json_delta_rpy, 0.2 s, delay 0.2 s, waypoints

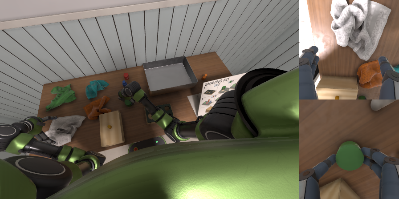R 473 37 39, 1 0 -100, -50 -86 0, 50, tips 0 -34 145, 12 34 146, -12 34 147. L 369 489 164, 0 0 -100, 100 -8 0, 126, tips 0 75 145, 12 -74 147, -12 -74 147. Base. Camera 91 -17 810, 41 -13 -90, -31 -95 0

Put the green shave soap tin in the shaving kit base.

{"right": {"position": {"x": -5.3, "y": -5.5, "z": 24.3}, "rotation": {"roll": -0.1, "pitch": 0.2, "yaw": 0.8}, "grip": 0.28, "thumb": {"thumb_x": 0.0, "thumb_y": 13.5, "thumb_z": -2.8}, "index": {"index_x": 0.0, "index_y": -10.8, "index_z": -2.0}, "middle": {"middle_x": 0.0, "middle_y": -11.8, "middle_z": -2.0}}, "left": {"position": {"x": 0.0, "y": 0.0, "z": -0.5}}}
